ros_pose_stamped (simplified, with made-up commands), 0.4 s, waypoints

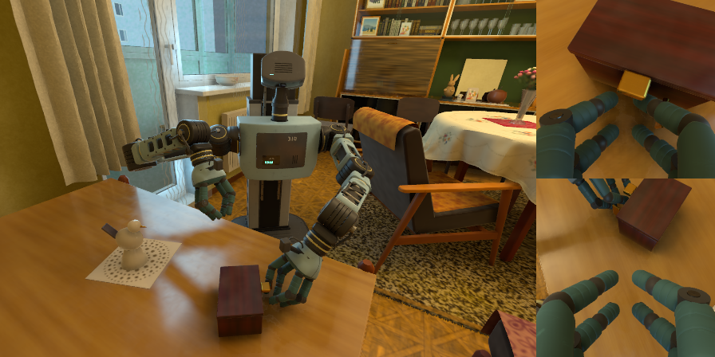R 446 -239 691, 48 27 -84, 49 -87 0, 12, tips 19 -14 131, 19 14 131, -19 14 131, -19 -14 131. L 628 -122 581, 18 -62 -77, -96 -28 0, 13, tips 18 15 131, 19 -15 131, -19 -14 131, -19 14 131. Camera 1021 -229 1053, -89 18 -42, 18 98 4
right_pose: {position: {x: 0.4465, y: -0.2387, z: 0.6914}, orientation: {x: -0.927, y: -0.244, z: -0.275, w: 0.072}}
right_gripper: {position: 0.0117}
right_thumb: {thumb_x: 0.0186, thumb_y: -0.0141, thumb_z: 0.1313}
right_index: {index_x: 0.0186, index_y: 0.0138, index_z: 0.1312}
right_middle: {middle_x: -0.0186, middle_y: 0.0141, middle_z: 0.1312}
right_ring: {ring_x: -0.0186, ring_y: -0.0141, ring_z: 0.1313}
left_pose: {position: {x: 0.6283, y: -0.1218, z: 0.5807}, orientation: {x: 0.751, y: -0.564, z: 0.273, w: 0.206}}
left_gripper: {position: 0.0132}
left_thumb: {thumb_x: 0.0185, thumb_y: 0.0146, thumb_z: 0.1309}
left_index: {index_x: 0.0186, index_y: -0.0148, index_z: 0.1313}
left_middle: {middle_x: -0.0186, middle_y: -0.0143, middle_z: 0.1309}
left_ring: {ring_x: -0.0186, ring_y: 0.0143, ring_z: 0.1309}

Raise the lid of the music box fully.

right_pose: {position: {x: 0.4463, y: -0.2383, z: 0.6909}, orientation: {x: -0.927, y: -0.244, z: -0.276, w: 0.072}}
right_gripper: {position: 0.0120}
right_thumb: {thumb_x: 0.0186, thumb_y: -0.0143, thumb_z: 0.1314}
right_index: {index_x: 0.0186, index_y: 0.0149, index_z: 0.1316}
right_middle: {middle_x: -0.0186, middle_y: 0.0136, middle_z: 0.1311}
right_ring: {ring_x: -0.0186, ring_y: -0.0138, ring_z: 0.1312}
left_pose: {position: {x: 0.6283, y: -0.1219, z: 0.6057}, orientation: {x: 0.761, y: -0.542, z: 0.289, w: 0.208}}
left_gripper: {position: 0.0130}
left_thumb: {thumb_x: 0.0185, thumb_y: 0.0141, thumb_z: 0.1307}
left_index: {index_x: 0.0186, index_y: -0.0153, index_z: 0.1310}
left_middle: {middle_x: -0.0186, middle_y: -0.0133, middle_z: 0.1302}
left_ring: {ring_x: -0.0186, ring_y: 0.0133, ring_z: 0.1303}
